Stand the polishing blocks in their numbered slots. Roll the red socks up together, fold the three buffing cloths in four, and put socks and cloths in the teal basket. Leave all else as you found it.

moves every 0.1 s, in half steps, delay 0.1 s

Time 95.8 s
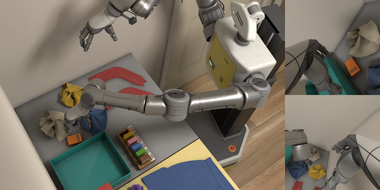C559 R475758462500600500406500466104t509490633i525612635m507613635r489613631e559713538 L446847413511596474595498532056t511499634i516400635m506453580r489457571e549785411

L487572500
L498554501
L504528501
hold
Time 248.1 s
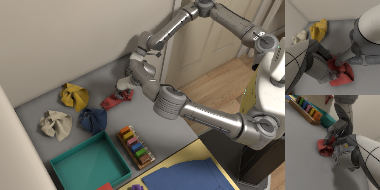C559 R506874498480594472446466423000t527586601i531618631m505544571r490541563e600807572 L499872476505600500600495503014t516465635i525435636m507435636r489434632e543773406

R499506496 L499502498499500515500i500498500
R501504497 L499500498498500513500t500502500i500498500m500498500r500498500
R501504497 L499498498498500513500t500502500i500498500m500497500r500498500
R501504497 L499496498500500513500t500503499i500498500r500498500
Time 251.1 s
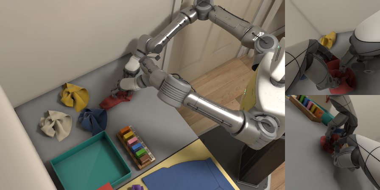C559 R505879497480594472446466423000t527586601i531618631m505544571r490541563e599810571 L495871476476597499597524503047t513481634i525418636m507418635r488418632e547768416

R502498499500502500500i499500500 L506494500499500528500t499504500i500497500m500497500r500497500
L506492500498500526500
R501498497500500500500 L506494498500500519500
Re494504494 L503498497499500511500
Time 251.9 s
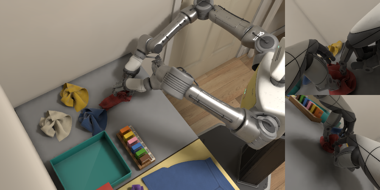C559 R505879497480594472446466423000t527586601i531619631m505544571r490541563e599810571 L496869476452588498588548502056t513486634i525415636m507414635r488414632e550769425

Lt500499501
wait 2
R501488502 L499496498501500491500t500498500i500501500m499501500r500502500
R500478506 L497490497502500482500t500493499i500504500m499502500r500505500
R499472509 L495488497501498478500t501489498i500506499m500503499r500506500
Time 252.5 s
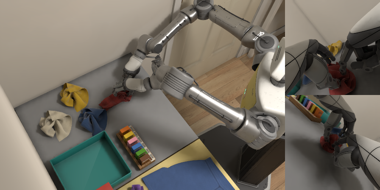C559 R505879497480594472446466423000t527586601i531619631m505544571r490541563e599809571 L496869476454589498589546502054t513484635i525415636m507414635r488414632e550768424

R496474512500500500500 L497488497501500477500t501488498i500507499m500505499r500506500
R489478516 L497488497502500476500t500494499r500505500
R481484519 L495486497502500476500t499499500m500503500
R475486521 L495488497500500475500t499503500i500499500m500500501r500500499
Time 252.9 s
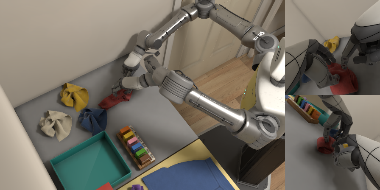C559 R504874500480594472446466423000t527586601i532619631m505544571r490541563e600809572 L495867476469595499595531503036t515472633i525422635m506419634r488422632e548766417

R475486521 L495488497501500477500t499506501i500496501m500498501r500496500
R477488520 L497492497501500485500t499508501i500495501m500497501r500493500
R477486520 Li500496500m500498500
R475486521 Li500498500
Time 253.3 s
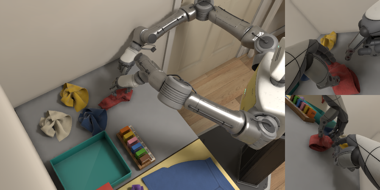C559 R498871505480594472446466423000t527586601i532619631m505544571r490541563e599812571 L495866476484599499599516504044t514478634i525419636m506418635r488419631e547765411

R477486520
R501500497500500500500
hold
hold
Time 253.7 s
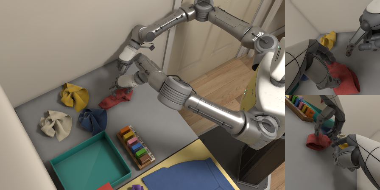C559 R497871506480594472446466423000t527586601i532619631m505544571r490541563e599812570 L495866476485599499599516503048t513481634i525417636m506417635r488416631e547766411

hold
hold
R515498499500502500500
R529498499500506500500
R546500499500508500500
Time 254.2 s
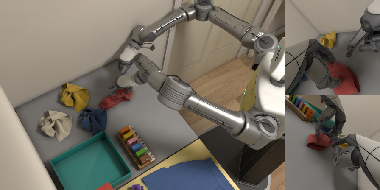C559 R499871506480594472445466424000t527586601i532619631m505544571r490541563e599812571 L495866476484599499599516503048t513481634i525417636m506417635r488416631e547765411

R556500498503510501500
R561500499503512501500e527442525
R560500497500512500500e517426513
R548502492e499410492
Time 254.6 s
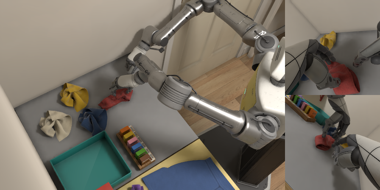C559 R509871507478594474439466428000t527586601i532619631m505544571r490541563e606802577 L495866476484599499599516503048t513481634i525417636m506417635r488416631e547765411

R537502496499506498500e486412477
R520498497
hold
hold
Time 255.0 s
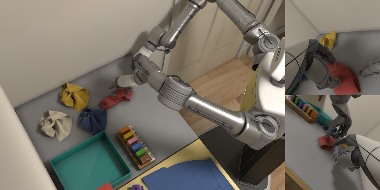C559 R515871506477594475437466431000t527586601i532619631m505544571r490541563e605784574 L495866476484599499599516504048t513481634i525417636m506417635r488416631e547766411

hold
hold
hold
hold
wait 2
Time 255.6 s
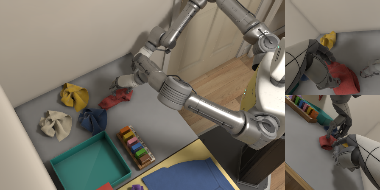C559 R515872507477594475437466430000t527586601i532619631m505544571r490541563e605784574 L495866476484599499599516503048t513481634i525417636m506417635r488416631e547766411

R504498494
hold
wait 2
L502500499t500498500i500501500r500502500
L504502501t500493500i500504500m500502500r500504500
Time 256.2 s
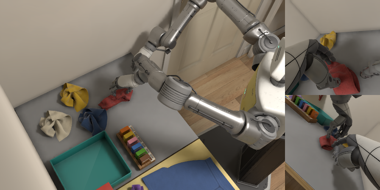C559 R516872507478594475437466431000t527586601i532619631m505544571r490541563e605784574 L495866476484599499599516503048t513481634i525417636m506417635r488416631e547766411

L504502501501502497500t501497500i500503500m500503500r500503500
L504502499501502496500t500497500m500501500r500504500
L504502499501500496500t500494499i500504500m500503500
L504502501501500496500t500498500r500503500
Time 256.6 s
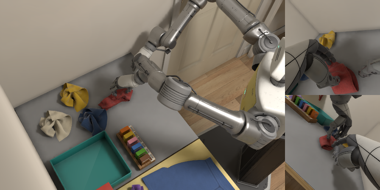C559 R516872507478594475437466430000t527586601i532619631m505544571r490541563e605784574 L495867477486599499599514503041t514477634i525420636m506419635r488420631e546766411

L504502501500500494500t500498500i500504500m500505500r500503500
L502502499500500494500m500501500r500504500
L502504499502500493500t500494499i500504499m500501499
L504504499502500493500t500499500i500503500m500502500r500502500
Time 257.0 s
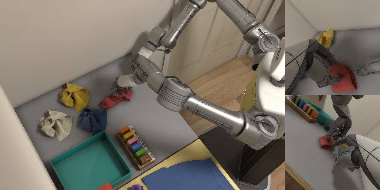C559 R516872507477594475437466430000t527586601i532619631m505544571r490541563e605784574 L496867477490599499599510503034t515474634i525425636m506423635r488424631e546767410

L504506499500500494500i500501500m500501500r500501500
L502510499501500496500t500497500i500502500m500501500r500504500
L502512499501500496500t500499500i500501500m500502500r500501500
L501512497501500496500t500501500m500500501r500501500
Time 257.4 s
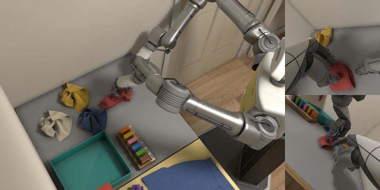C559 R516872507477594475437466430000t527586601i532619631m505544571r490541563e605784574 L496869477494600500600506503030t515472634i525427635m506424635r488427631e545769410

L501512497501500496500t500497499i500502499m500501500r500503500
L501512497t500491498i499505499m500502499
L503506497501500497500t501489498i499506499m500503499
Lt500493498
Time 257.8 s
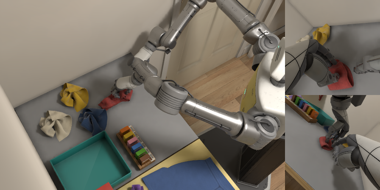C559 R516872507477594475437466430000t527586601i532619631m505544571r490541563e605784574 L496872477497600500600503503026t515469633i525429635m506425635r488430631e544772409

L501498497500500500500t500496499i500503500m500502500r500502500
Lt499500500i500501500
Lt499502501i501499500r500502500
Lt499503501r500502500
Lt499504502i500498501
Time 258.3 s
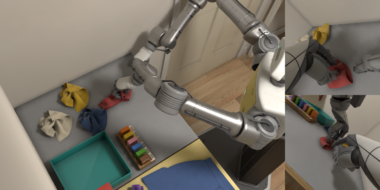C559 R516872507478594475437466430000t527586601i532619631m505544571r490541563e605784574 L496872477498600500600502503015t517462632i524434634m506429634r489433631e544772409

hold
Lt499503501
Lt500501500r500501500
L502500499m500501501
Lr500501500
L501502497t500501500
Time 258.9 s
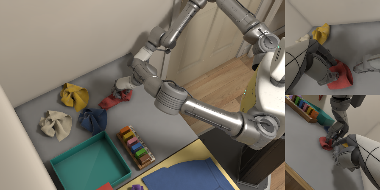C559 R516872507478594475437466430000t527586601i532619631m505544571r490541563e605784574 L496872477498600500600502503019t516466634i524432635m506429635r489435631e544772409

L501502497
L501502497
L501502497
L503504497
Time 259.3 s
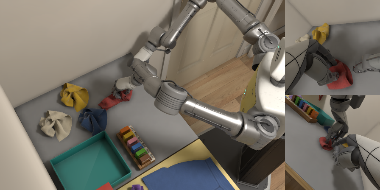C559 R516872507478594475437466430000t527586601i532619631m505544571r490541563e605784574 L496873477498600500600502503019t516467634i524432635m506430635r489436631e544772410

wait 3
Li501500500
hold
L501502497t500502501i500499500r500498500
Lr500497500
Lt500497500i500502500m500502500r500501500
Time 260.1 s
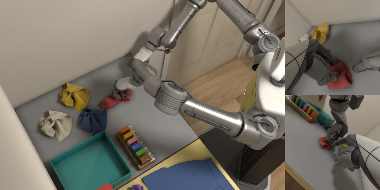C559 R516872507477594475437466430000t527586601i532619631m505544571r490541563e605784574 L496874477498600500600502503019t516466634i525432635m506430635r489435631e544773410

L502500499t500493498i500505499m500503499
Lt501490497i499507498m500504498r500503500
L501502497t500491498m500504499r500502500
Lt500495499r500502500
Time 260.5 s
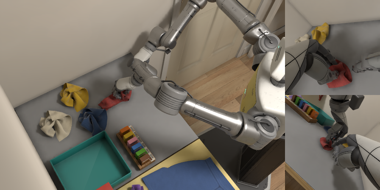C559 R516872506477594475437466430000t527586601i532619631m505544571r490541563e605784574 L497874477498600500600502503011t517461632i524436634m506432634r489436631e544773410

Lt499496499
Lt500496499i500503500r500502500
Lt500496499m500502500
L501502497t500496499
Lt500495499i500504499r500502500
Lt500495499m500502500
Lt500494498i500504499m500503499
Lt500494498i499504499
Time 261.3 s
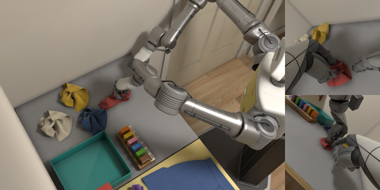C559 R516872506477594475437466430000t527586601i532619631m505544571r490541563e605784574 L496874477498600500600502503005t517458633i525439635m506436635r489440632e544773410

Lt500494498i499505499r500501500
Lt500494498
Lt500494498r500501500
Lt500494498m500503499
Lt500494498
Lt500493498r500501499
Lt500493498
L501504497t500493498r500501500
Lt500493498
Lt500493498
L501502497t500493498
Lt500493498i500505498
Lt500493498
Lt500493498r500501500
Lt500493498
Lt500493498
Lt500493498
Lt500493498
Lt500493498
L504496499501500496500t500493498
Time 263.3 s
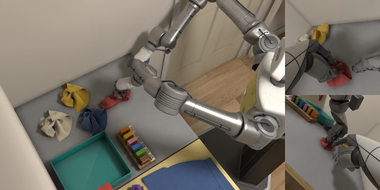C559 R516872506477594475437466430000t527586601i532619631m505544571r490541563e605784574 L496874477498600500600502503004t517458633i525440635m506437634r489442632e544773410

L504490499501500491500t500493498
L503486497501500491500t500493498
L503484497501500491500t500493498m500503500
L506482498501500491500t500493498
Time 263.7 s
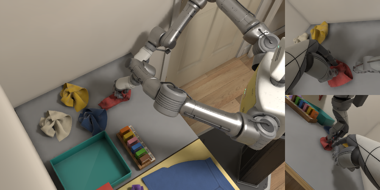C559 R515872506478594475437466430000t527586601i532619631m505544571r490541563e605784574 L497872477503600500600497503003t517458633i525440635m506437634r489442632e543773408

L506484498501500491500t500493497i499505498r500501500
L506486498501500491500t500492498i499506499m500503499
L508488497501500489500t500492498
L508486497500500487500t500492498
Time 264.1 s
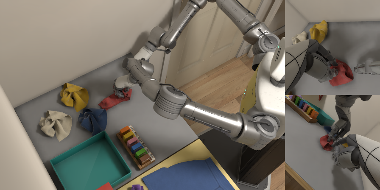C559 R516872507477594475437466430000t527586601i532619631m505544571r490541563e605784574 L498869477509600501600491503003t517458633i525440635m506438635r489443632e543773406

L508486497500500487500t501491497i499507498m500504499r500502500
L507486496502500487500t501490497
L509488497501500485500t501490497
L508490497500500481500t501490497
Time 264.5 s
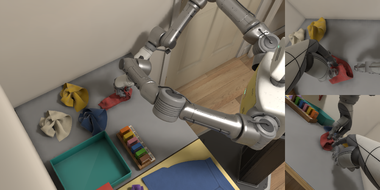C559 R516872507478594475437466430000t527586601i532619631m505544571r490541563e605784574 L500867477519598501598481503002t517458634i525441636m507439635r489445632e542774403

L508492497501500478500t501490496i498507497m500504498r500501500
L507492496502500476500t501490496
L505492496501500478500t501489497
L505496496501500485500t501489497i499507498
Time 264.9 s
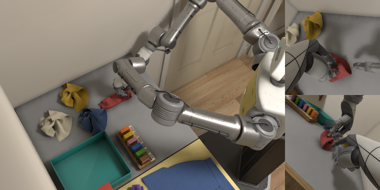C559 R515872507478594475437466430000t527586601i532619631m505544571r490541563e605784574 L502865477534594501594466503002t517458634i524441635m507439635r489446632e541777401

L504498499t501489497
Lt501489497
Lt501489496m499504499
Lt501489496i499508497r500501500
Lt501489496
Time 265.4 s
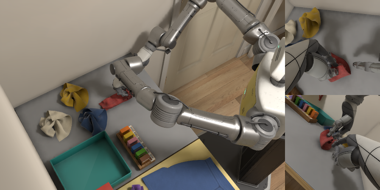C559 R516872506477594475437466430000t527586601i532619631m505544571r490541563e605784574 L502865477538592501592462503002t517458634i525441636m506439635r489446632e540779400

Lt501489496m500504498
L501498497499500498500t501488496
L499504498500500487500t501488496
L497510497500500475500t501488496
L494514496502500468500t501488496
L494514496502500470500t501488496
